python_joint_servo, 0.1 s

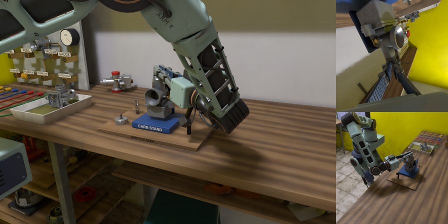R joints 76 65 33 93 57 87 -143, 500 -183 184, 54 83 18, -84 54 0, 7. Torso joints 344. Camera -167 -513 328, 85 40 -34, 42 -91 -2
arm.servo_j([1.329, 1.140, 0.582, 1.615, 1.003, 1.521, -2.498])
arm.gripper.move(0.007)
torso.move(0.344)

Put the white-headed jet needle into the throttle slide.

arm.gripper.move(0.018)
